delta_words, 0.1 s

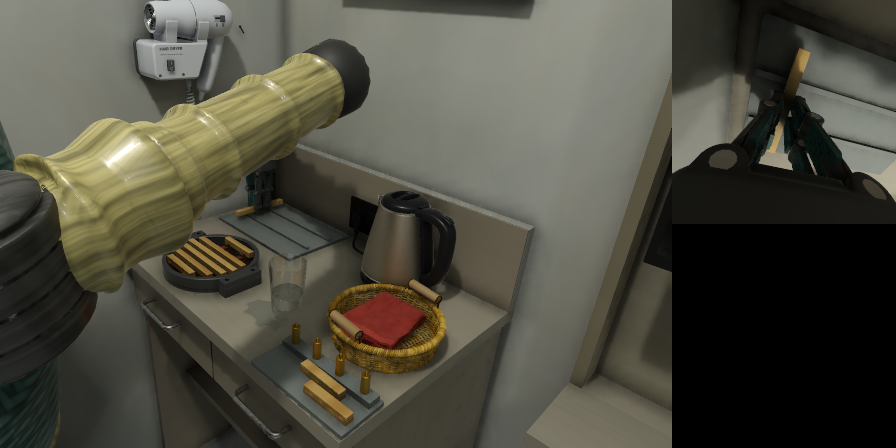R -175 480 1176, 0 100 0, 70 0 -72, 12. Base. Camera 528, 2 42 91, 100 -5 0

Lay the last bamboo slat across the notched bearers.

R right 1 up 21 near 2 tipaway 0 close 12 B500500500
